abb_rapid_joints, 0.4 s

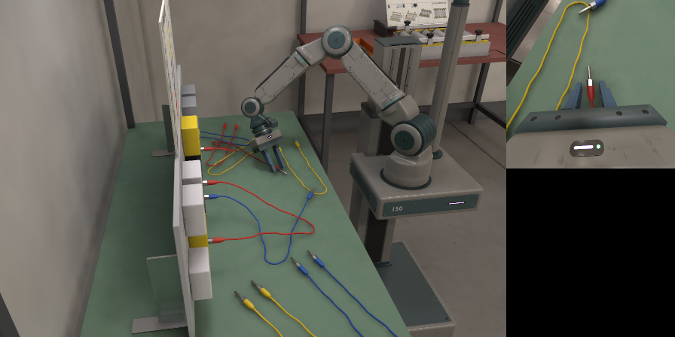R joints 140 45 36 98 -3 70 -137, -54 -416 16, 48 31 -82, 53 -85 0, 32. Torso joints 415. Base. Camera 1259 -644 821, -85 9 -52, 12 99 -2
MoveAbsJ [140.2,45.4,36.3,98.5,-3.2,70.4,-137.0], vmax, fine, tool0;
g_MoveTo 31.9;
Set_torso [415.3];
Set_base [0.0,0.0,0.0];

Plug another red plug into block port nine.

MoveAbsJ [139.9,45.6,36.1,98.5,-3.5,70.3,-136.6], vmax, fine, tool0;
g_MoveTo 0.0;
Set_base [0.1,0.0,0.0];
